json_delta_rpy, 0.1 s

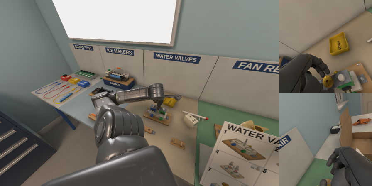R 607 57 333, 49 66 -57, 80 -60 0, 19, tips 17 23 106, 17 71 108, 6 43 74, -10 40 66, -21 39 59. L 284 478 107, 0 0 -100, -57 -82 0, 32, tips 15 -23 125, 24 -70 125, 7 -70 125, -10 -40 66, -22 -39 59. Base. Head 72 38. Camera 37 85 579, 22 75 -62, 95 -30 -4

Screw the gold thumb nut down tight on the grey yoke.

{"right": {"position": {"x": -0.4, "y": 0.0, "z": 0.2}}, "left": {"position": {"x": -0.9, "y": 0.1, "z": -0.4}, "rotation": {"roll": 0.0, "pitch": -0.1, "yaw": -0.4}, "thumb": {"thumb_x": 0.1, "thumb_y": -1.4, "thumb_z": 0.0}, "middle": {"middle_x": 0.0, "middle_y": 1.0, "middle_z": 0.0}}}
